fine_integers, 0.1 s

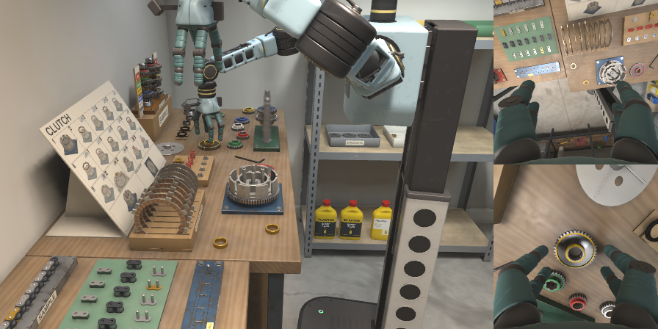R 568 -157 47, 0 0 -100, 72 -69 0, 78, tips 18 -47 131, 19 47 131, -19 47 131, -19 -47 131. L 404 381 386, 0 0 -100, 0 -100 0, 112, tips 19 66 131, 19 -66 131, -19 -66 131, -19 66 131. Base. Camera 140 1147 561, 20 -89 -42, -98 -22 0
56849,-15680,4666,28879,12303,-29,7761,1822,-4677,13132,1857,4704,13109,-1857,4699,13106,-1857,-4663,13071,40350,38053,38645,-31412,-7,25,11170,1856,6611,13104,1857,-6606,13105,-1857,-6606,13105,-1857,6613,13102,0,0,0

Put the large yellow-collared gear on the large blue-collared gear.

56932,-15636,4613,28907,12341,-21,7818,1823,-4698,13130,1857,4697,13103,-1857,4696,13100,-1857,-4699,13068,40364,38052,38637,-31403,-8,42,11170,1856,6611,13104,1857,-6606,13105,-1857,-6606,13105,-1857,6614,13101,-2,-3,3
